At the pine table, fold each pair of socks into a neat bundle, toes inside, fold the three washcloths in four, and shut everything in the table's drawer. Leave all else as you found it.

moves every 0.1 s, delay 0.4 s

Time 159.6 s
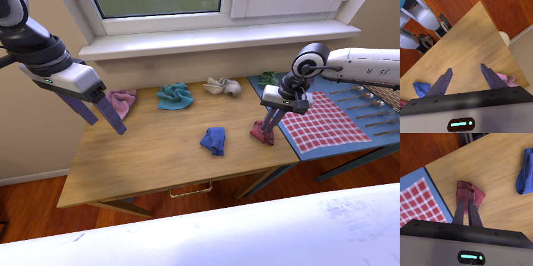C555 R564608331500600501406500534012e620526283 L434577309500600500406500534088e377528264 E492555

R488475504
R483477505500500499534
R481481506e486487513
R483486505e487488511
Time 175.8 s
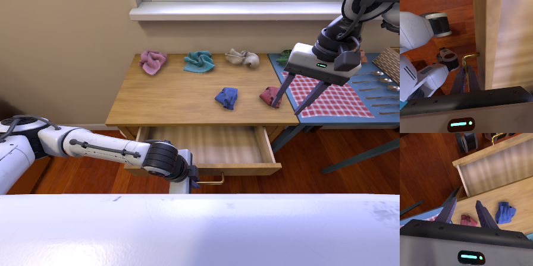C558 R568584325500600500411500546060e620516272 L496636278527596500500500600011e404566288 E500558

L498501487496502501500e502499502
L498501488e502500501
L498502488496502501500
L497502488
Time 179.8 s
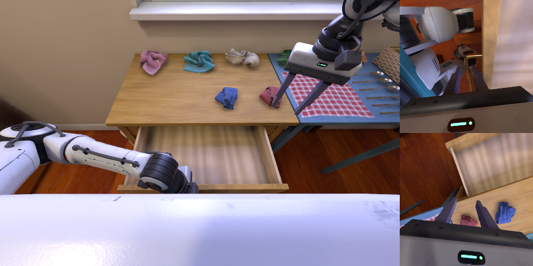C558 R568584326500600500411500546060e621516272 L496635258527594481499520598033e405570287 E500558

hold
L496494500498502501500
L493486499497503501500
L492480501
L492478503
L491477506501499502500
L489476510503498505500
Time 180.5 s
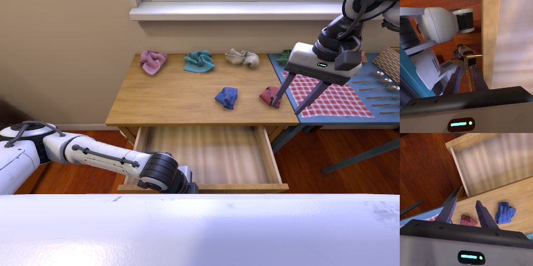C558 R568584325500600500411500546060e620515272 L495635258526594480500521598034e405569287 E500558

L487475514504497508500
L485474517505496509500
L483474520506495510500
L481474524507495511500
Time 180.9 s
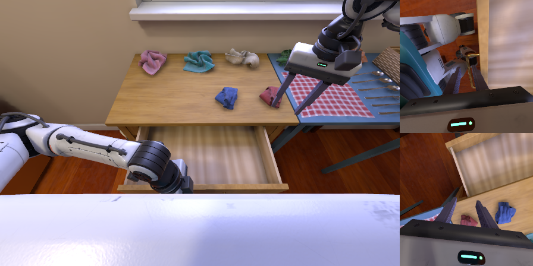C558 R568584325500600500411500546060e621516272 L492625259525595479501521598034e402563288 E500558

L480476525507495511500
L479477525506494510504
L479479524504493507500
L478480524501491503509
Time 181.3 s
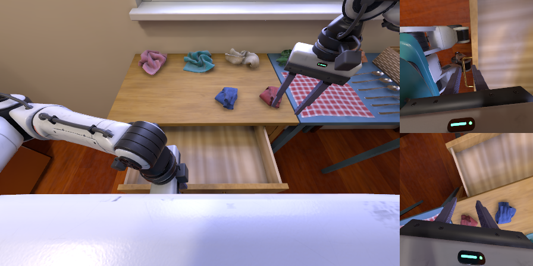C558 R568584325500600500411500546060e621515272 L485613267513598488493513599034e404554294 E500558

L478481523500490501500
L478481523500490501504
L478482523500491501500
L477484522500491500504
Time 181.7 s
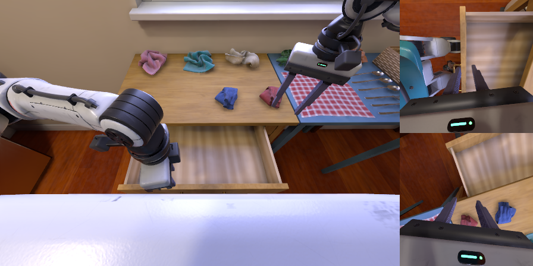C558 R568584325500600500411500546060e620515272 L476603278500600497482503598035e403543296 E500558

L476486522500491500500
L477486522501491500504
L478488520501492501500
L478490519500492501503
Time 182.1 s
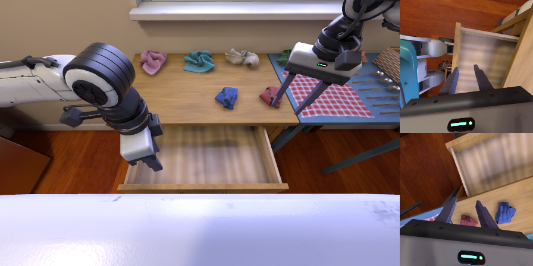C558 R568584325500600500411500546060e620516272 L466594288500600496468503595047e392538290 E500558

L479491518500493500500
L480493517500494500500e490493489
L482494515500494501500
L486496512501495501500
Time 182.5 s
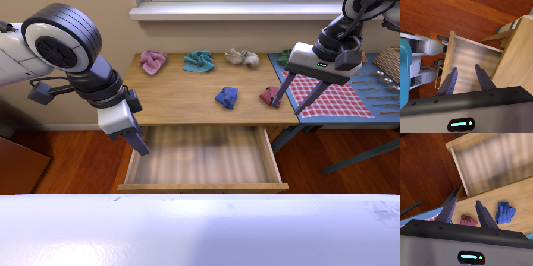C558 R568584325500600500411500546060e621516272 L456588297500600497455503589055e384535283 E500558

L492498507501497500500
L497499503500499500503
hold
hold
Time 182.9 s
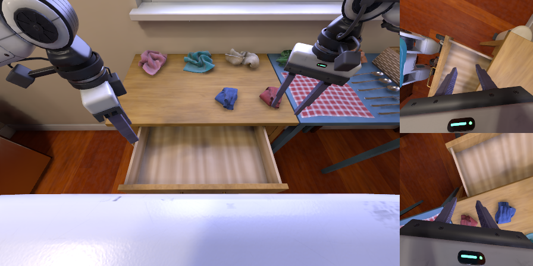C558 R568584326500600500411500546060e621516272 L447585305501600496446504584058e380533278 E500558

hold
hold
hold
hold
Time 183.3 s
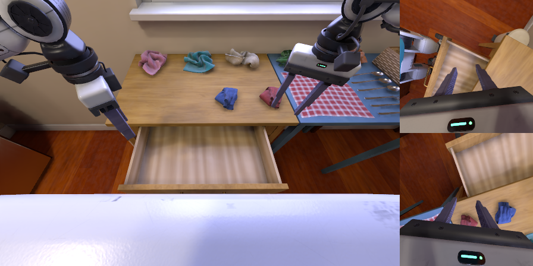C558 R568584325500600500411500546060e621516272 L445585307501600496444503583058e379533277 E500558

hold
hold
L500500499
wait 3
R505500511502500499507
R510500523505500499516
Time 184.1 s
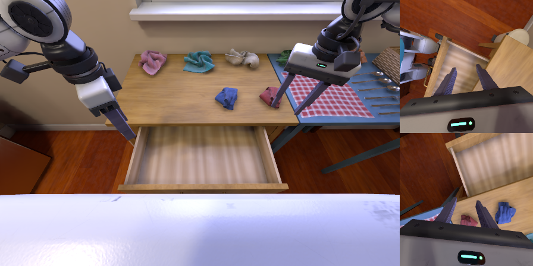C558 R568584325500600500411500546060e621516272 L445585306500600497444503583061e379533277 E500558

R512502530507500498500
R514503534508500498527
R514503536509501498500
R514504537510501498518
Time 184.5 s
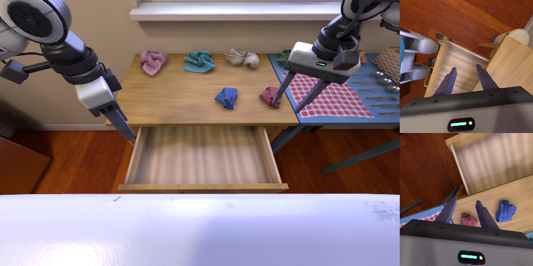C558 R569584329501600502411500546060e620516272 L445585306500600497444503583061e379533277 E500558

R513506537511500497500
R512507536511500497511
R510509534511500497500
R508510531510500497505e495502506
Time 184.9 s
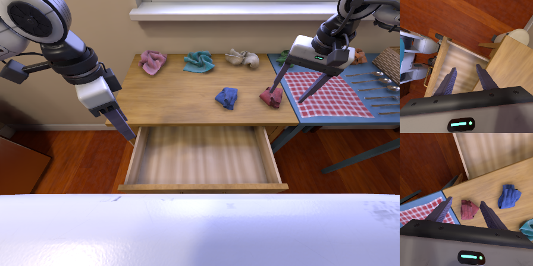C558 R575586344504599514412497547097e619517274 L445585306500600497444503583061e379533277 E500558

R506514527
R505517523502500500503
R503520517501500500500
R502518513
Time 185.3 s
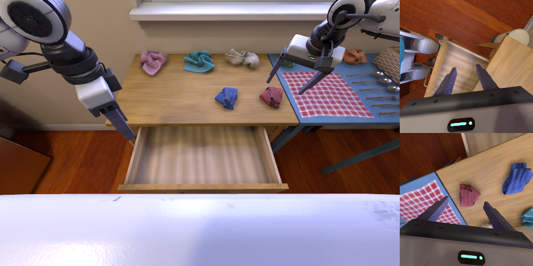C558 R580589359508595530411493546115e617519277 L445585306500600497444503583061e379533277 E500558

R501510507
R500503502
hold
hold
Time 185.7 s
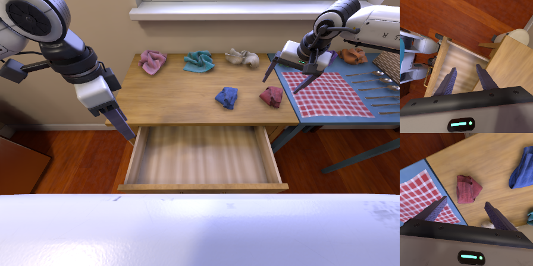C558 R582597368509594532411493546118e614521282 L445584306500600497444503583061e379533277 E500558

R496502496
R493504492500501500504
R492507491
R492509492
R495511494
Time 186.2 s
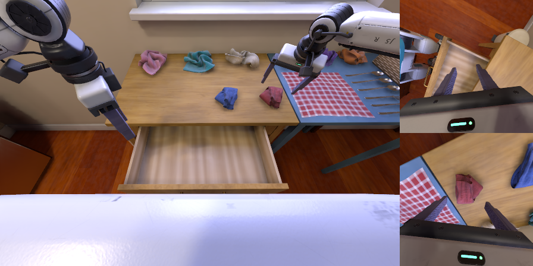C558 R582599370509594533411492546118e613523283 L445584306500600497444503583061e379533277 E500558

R498513497
R500515500
R500515501
R500514500
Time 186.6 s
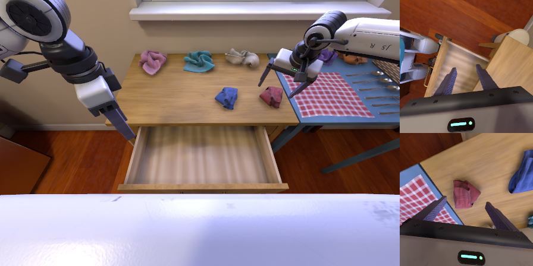C558 R579601366509594533412492546122e613523282 L445584306500600497444503583061e379533277 E500558

R500512500
R500508500
hold
hold
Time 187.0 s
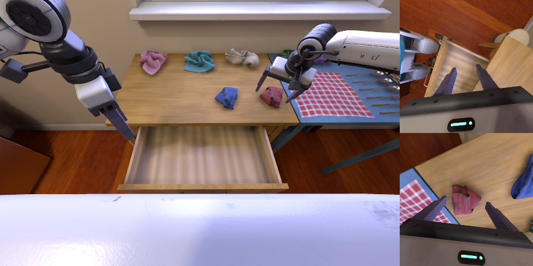C558 R578608366509594533412493546122e613526283 L445584306500600497444503583061e379533277 E500558

R500502500500500501488
hold
hold
hold
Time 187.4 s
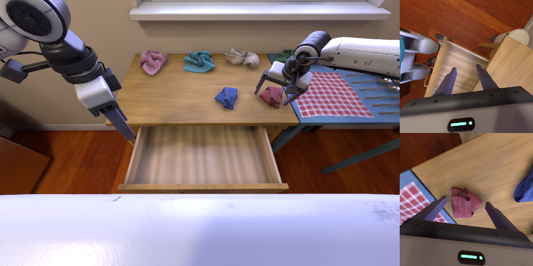C558 R579610366510594533412493546122e612527284 L445584306500600497444503583061e379533277 E500558

hold
hold
R498502501501499502487
hold
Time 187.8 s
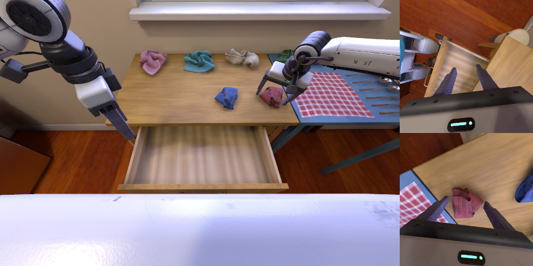C558 R579611366510594532412494547110e612527284 L445584306500600497444503583061e379533277 E500558

hold
hold
R497501501501500501487
hold
hold
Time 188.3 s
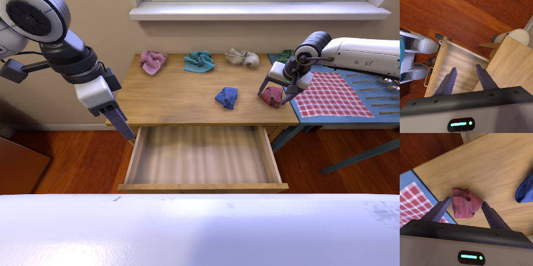C558 R579611365510594532412493546098e613527283 L445584306500600497444503583061e379533277 E500558

R498501501
R499501501500500501487
hold
R498501501
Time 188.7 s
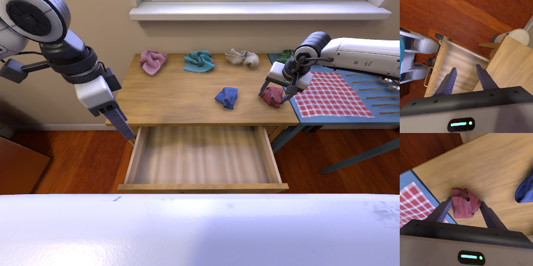C558 R579611365510594533412493546085e613527283 L445584306500600497444503583061e379533277 E500558

hold
R498501501501499501490
R498501501501499501490
R499501501500500501496
hold
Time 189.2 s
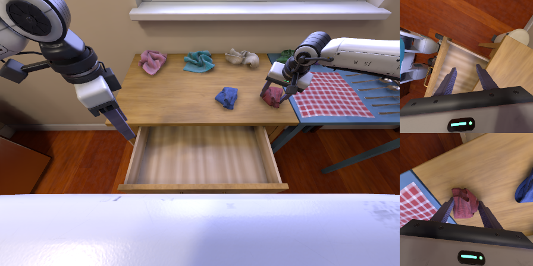C558 R579611366510594533412493547073e612527284 L445584306500600497444503583061e379533277 E500558

hold
hold
hold
hold
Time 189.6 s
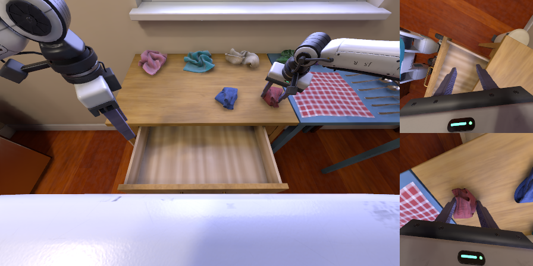C558 R579611366510594533412493546060e613527284 L445584306500600497444503583061e379533277 E500558

R499497500
R499493499
R499490499
R499489499
R500488499
R500488498501500501500
R499490498
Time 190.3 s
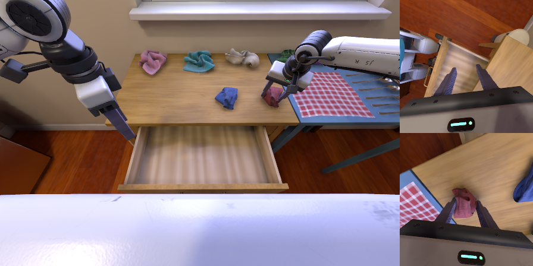C558 R578610365509594533412493546060e613527283 L445584306500600497444503583061e379533277 E500558

R499492499
hold
hold
hold
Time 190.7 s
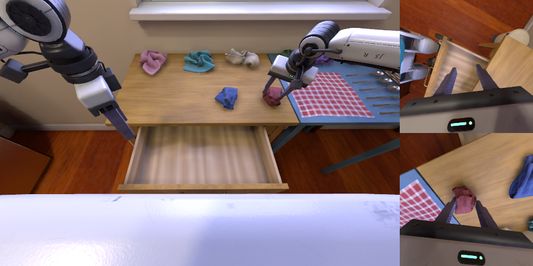C558 R578604365509594534412492546060e614525282 L445584306500600497444503583061e379533277 E500558

R500500500
hold
hold
R500498500499500499524
R501497501499499499540
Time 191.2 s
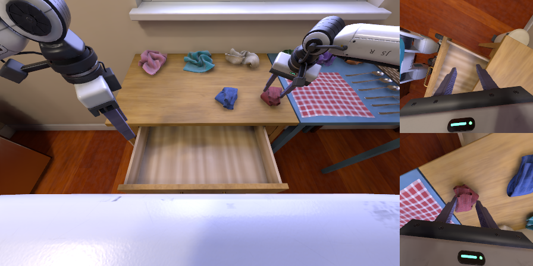C558 R578602364508594534412491546060e614524281 L445584306500600497444503583061e379533277 E500558

R502498502500499500540
R504499504500500500540
R506503507500500500540
R508507509500500500529
R507510508
R504512505
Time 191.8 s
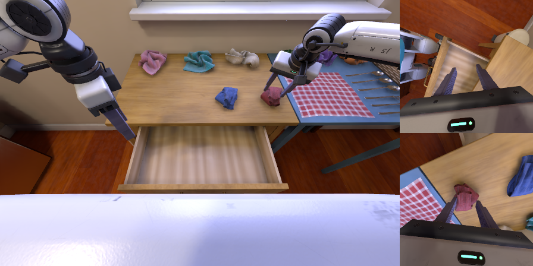C558 R578602365509594533411492545070e614524282 L445584306500600497444503583061e379533277 E500558

R501513502e497501503
R500513500
R500512500
R501511500
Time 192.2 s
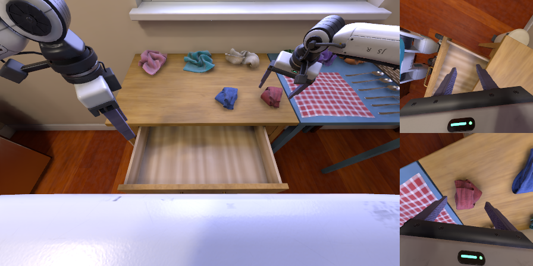C558 R581604368509594533411492546120e613525283 L445584306500600497444503583061e379533277 E500558

R500507500
hold
hold
R500504500500500501482
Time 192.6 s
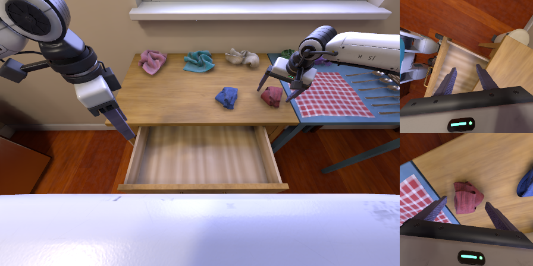C558 R581609369509594533411492546120e612526284 L445584306500600497444503583061e379532277 E500558

R500504500500500501500
hold
hold
hold
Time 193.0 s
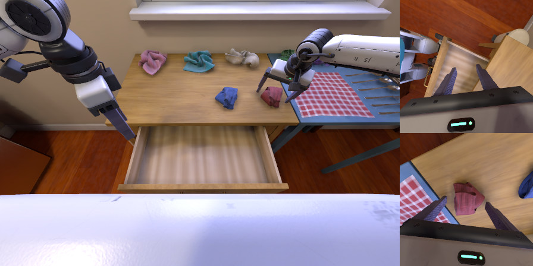C558 R581610369510594533411493546120e612527285 L445584306500600497444503583061e379533277 E500558

hold
R497502501501499502482
hold
hold
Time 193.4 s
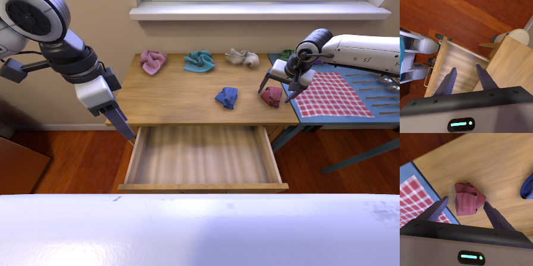C558 R582611369511594532411495546103e611527285 L445584306500600497444503583061e379533277 E500558

hold
R498502501501500502482
hold
R497502501500500501497
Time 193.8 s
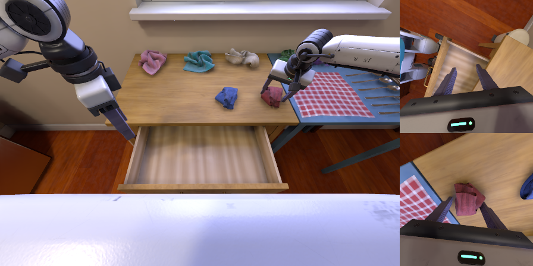C558 R582611368510594532411494546086e611527284 L445584306500600497444503583061e379533277 E500558

hold
R498502501
R498502501501499502490
R498502501501499502490
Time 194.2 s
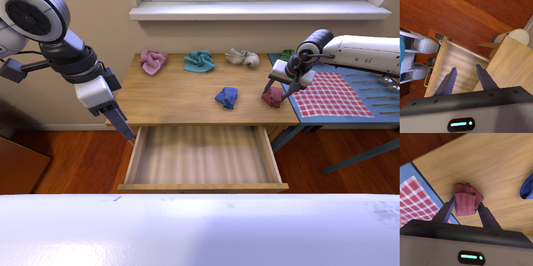C558 R582611369510594532411494546066e612527284 L445584306500600497444503583061e379533277 E500558

R498501501501500501490
R498502501500500501490
R499501501
hold
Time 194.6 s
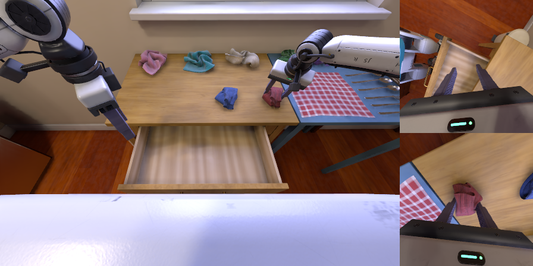C558 R582611369510594532411494546057e612527284 L445584306500600497444503583061e379533277 E500558

R499501501501500501503
hold
hold
hold
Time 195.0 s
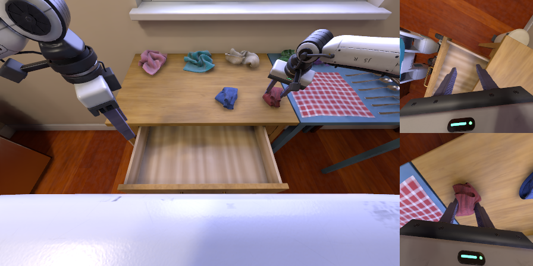C558 R582611369509594532411493546048e612527284 L445584306500600497444503583061e379533277 E500558

R501502500500500500500
R501502500500500500497
R500502500500500500490
R500502500500500500490
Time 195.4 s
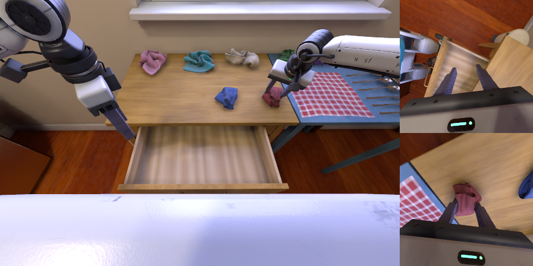C558 R581611369509594533411493546051e612527284 L445584306500600497444503583061e379532277 E500558

R501502500500500500497
R500501500500500501494
hold
hold
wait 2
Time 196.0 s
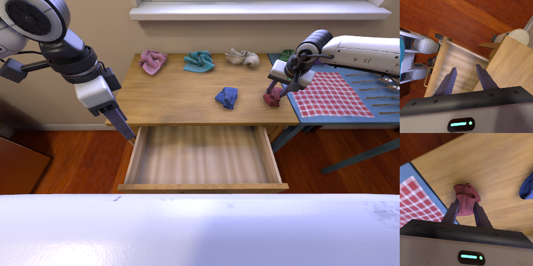C558 R582611369510594533411493546041e612527284 L445584306500600497444503583061e379532277 E500558

R500501500500500500492
hold
hold
hold
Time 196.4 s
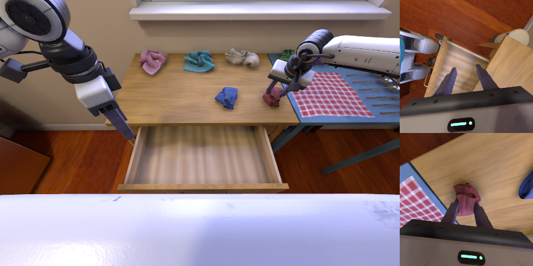C558 R581611369509594533411493546042e612527284 L445584306500600497444503583061e379533277 E500558

hold
hold
R501501500500500500492
hold
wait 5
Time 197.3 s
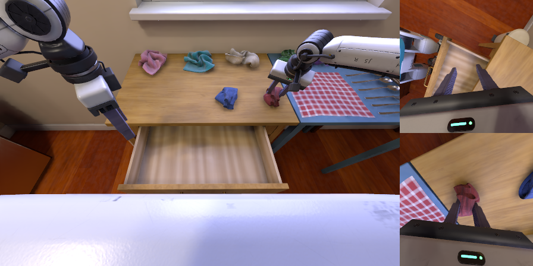C558 R581611369509594533411493546034e612527284 L445584306500600497444503583061e379532277 E500558

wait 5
R499497500
R499493499
R498489498
R498487498
R498487498
R498487498
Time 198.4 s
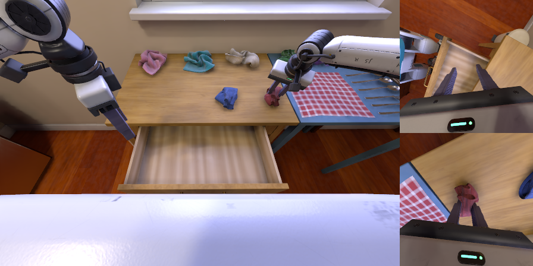C558 R581611368509594533411493546027e612527284 L445584306500600497444503583061e379532277 E500558

R498488498
R498491498
R499495499
hold
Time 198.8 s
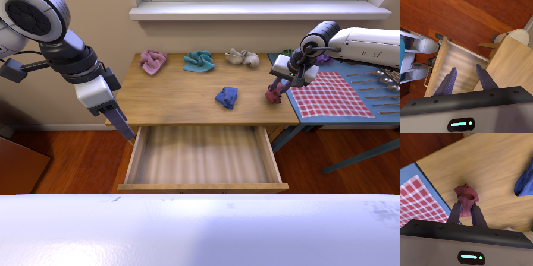C558 R581605368509594533411493546027e613525283 L445584306500600497444503583061e379532277 E500558

hold
hold
hold
hold
